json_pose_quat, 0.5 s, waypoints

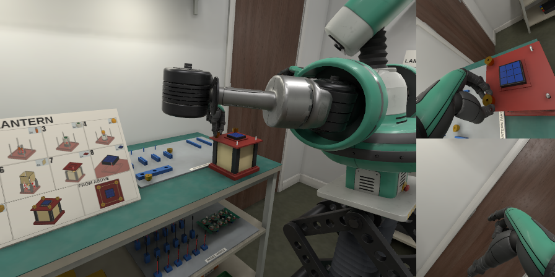R 564 -382 330, 65 0 -76, 76 -1 65, 72, tips 16 -12 123, 15 106 123, 6 44 74, -10 40 66, -21 39 59. L 495 130 159, 0 0 -100, -43 90 0, 17, tips 16 -31 124, 25 -62 126, 6 -63 125, -10 -43 56, -22 -42 51. Base. Camera -177 728 416, 73 -61 -30, -63 -78 4
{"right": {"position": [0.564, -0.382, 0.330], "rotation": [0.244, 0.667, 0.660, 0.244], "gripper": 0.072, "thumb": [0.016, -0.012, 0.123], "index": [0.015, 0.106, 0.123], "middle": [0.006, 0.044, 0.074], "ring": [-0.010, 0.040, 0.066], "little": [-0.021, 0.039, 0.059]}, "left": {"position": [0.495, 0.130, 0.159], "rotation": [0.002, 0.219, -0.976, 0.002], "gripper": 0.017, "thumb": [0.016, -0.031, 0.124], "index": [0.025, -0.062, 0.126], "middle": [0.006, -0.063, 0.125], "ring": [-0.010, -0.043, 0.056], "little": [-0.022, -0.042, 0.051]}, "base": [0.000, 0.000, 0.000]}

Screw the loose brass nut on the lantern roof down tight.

{"right": {"position": [0.564, -0.382, 0.329]}, "left": {"position": [0.496, 0.129, 0.161], "rotation": [0.003, 0.064, -0.998, 0.003], "gripper": 0.002, "thumb": [0.015, -0.058, 0.114], "index": [0.022, -0.048, 0.121], "middle": [0.006, -0.053, 0.121], "ring": [-0.011, -0.043, 0.055]}}
